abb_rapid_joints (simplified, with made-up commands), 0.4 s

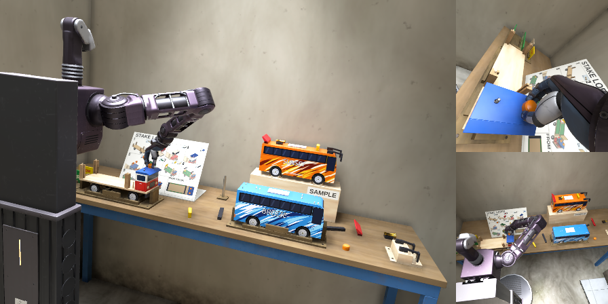R joints 111 48 -138 116 93 -19 -6, 434 -110 950, 0 -1 -100, 41 91 -1, 18, tips 13 24 104, 20 54 105, 5 56 105, -8 35 47, -18 35 43. Torso joints 711. Base. Camera -913 -806 1358, 95 24 -20, 26 -96 11
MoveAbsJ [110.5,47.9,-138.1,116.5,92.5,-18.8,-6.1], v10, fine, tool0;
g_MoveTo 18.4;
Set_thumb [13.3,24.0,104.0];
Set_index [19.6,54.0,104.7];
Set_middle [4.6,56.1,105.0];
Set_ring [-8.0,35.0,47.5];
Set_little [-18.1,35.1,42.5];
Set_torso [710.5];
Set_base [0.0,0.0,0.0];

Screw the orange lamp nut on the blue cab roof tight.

MoveAbsJ [97.5,54.5,-120.2,126.6,47.9,-41.3,53.4], v200, fine, tool0;
g_MoveTo 3.3;
Set_thumb [13.4,34.0,101.1];
Set_index [18.8,49.0,103.2];
Set_middle [4.5,49.8,103.0];
Set_ring [-8.1,34.5,48.0];
Set_little [-17.9,35.4,42.2];
Set_torso [707.9];
Set_base [0.1,0.1,0.0];
